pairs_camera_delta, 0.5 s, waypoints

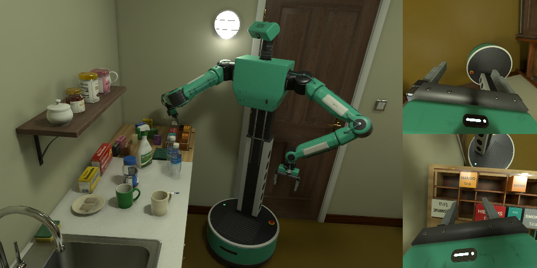R -177 -90 2110, 32 83 46, 23 41 -88, 60. L 498 305 1661, -6 91 41, -87 -24 42, 110. Base. Camera 1804, 6 -91 -41

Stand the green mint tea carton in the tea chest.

R: position x=-124 y=+6 z=-27 rotation rx=-6.0 ry=-34.8 rz=+0.3 grip=+11 | L: position x=+0 y=+0 z=+0 | base forward=+0 left=+0 turn_left=+0.0
